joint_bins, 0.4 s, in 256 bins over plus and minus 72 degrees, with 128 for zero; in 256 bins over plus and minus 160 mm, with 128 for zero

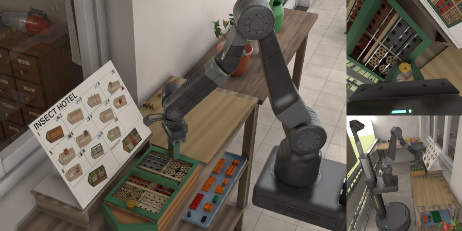R joints -27 33 103 0 44 162, 455 128 942, 0 0 -100, 71 -70 0, 37. Torso joints 492. Base. Camera -94 1282 1995, 35 -74 -58, -90 -43 0

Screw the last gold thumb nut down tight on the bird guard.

128 128 128 129 128 44 86 128 128 128 128
